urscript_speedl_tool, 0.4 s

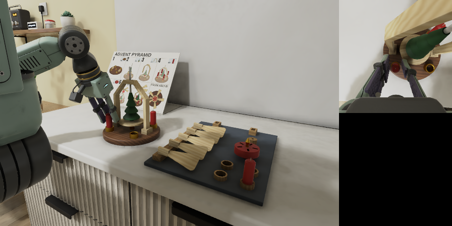R -189 201 631, 20 90 38, 89 0 -46, 30. Base. Camera 268, 0 28 96, 100 -2 0

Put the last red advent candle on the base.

speedl(in_tool([0.006, 0.001, -0.040, 0.00, 0.00, 0.00]), a=5)
rq_move(190)
set_base([0.000, 0.000, 0.000])
